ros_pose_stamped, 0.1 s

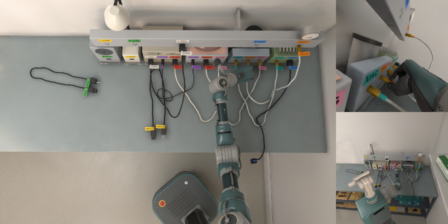R 453 -726 891, 8 -61 -79, -43 -73 53, 0, tips 13 39 123, 16 58 126, 6 45 63, -10 42 56, -22 42 51. Base. Camera 408 -168 2125, 10 -9 -99, -64 -77 0
pose: {position: {x: 0.4534, y: -0.7264, z: 0.8911}, orientation: {x: 0.925, y: -0.197, z: 0.107, w: 0.307}}
gripper: {position: 0.0000}
thumb: {thumb_x: 0.0129, thumb_y: 0.0390, thumb_z: 0.1234}
index: {index_x: 0.0158, index_y: 0.0575, index_z: 0.1256}
middle: {middle_x: 0.0065, middle_y: 0.0451, middle_z: 0.0627}
ring: {ring_x: -0.0101, ring_y: 0.0421, ring_z: 0.0562}
little: {little_x: -0.0221, little_y: 0.0422, little_z: 0.0509}
base: {forward: 0.0000, left: 0.0000, turn_left: 0.000}

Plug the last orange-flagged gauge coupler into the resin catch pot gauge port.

pose: {position: {x: 0.4553, y: -0.7260, z: 0.8902}, orientation: {x: 0.926, y: -0.192, z: 0.111, w: 0.306}}
thumb: {thumb_x: 0.0182, thumb_y: 0.0673, thumb_z: 0.1097}
index: {index_x: 0.0217, index_y: 0.0264, index_z: 0.1092}
middle: {middle_x: 0.0064, middle_y: 0.0452, middle_z: 0.0628}
ring: {ring_x: -0.0105, ring_y: 0.0416, ring_z: 0.0568}
little: {little_x: -0.0217, little_y: 0.0422, little_z: 0.0508}
base: {forward: -0.0003, left: 0.0000, turn_left: 0.000}
